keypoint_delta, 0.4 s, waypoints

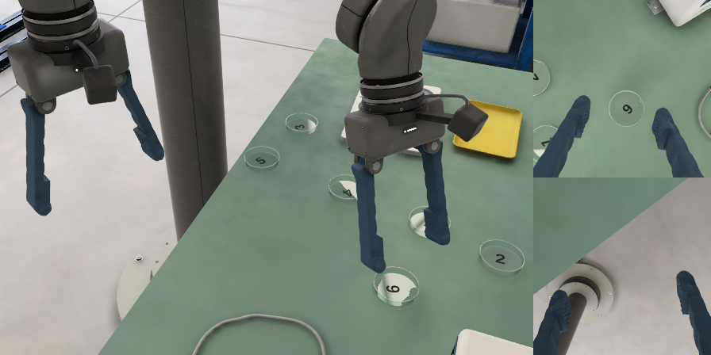R -186 392 485, 0 100 0, -75 0 -67, 124. L 158 465 449, 16 93 -32, -89 0 -46, 75. Camera 535, 0 64 77, 100 0 0

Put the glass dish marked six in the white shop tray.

R500500500500500500500500500 L496516492501498494502497491
